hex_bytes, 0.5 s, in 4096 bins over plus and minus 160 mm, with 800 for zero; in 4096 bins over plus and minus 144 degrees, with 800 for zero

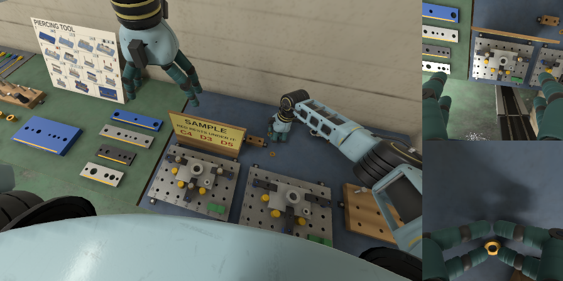R 279 656 393, 0 100 0, -3 0 -100, 2, tips 19 -10 108, 19 9 108, -19 13 110, -19 -13 110. L -95 257 260, 0 100 0, 99 0 -15, 112, tips 19 66 131, 19 -66 131, -19 -66 131, -19 66 131. Base. Camera 653, 0 87 49, 100 0 0

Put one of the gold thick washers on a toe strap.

73EB416037FD802820F518008008008008008008007E17E88008277F27FF8027FF800800800000800800800800800800800800800800800800800800800
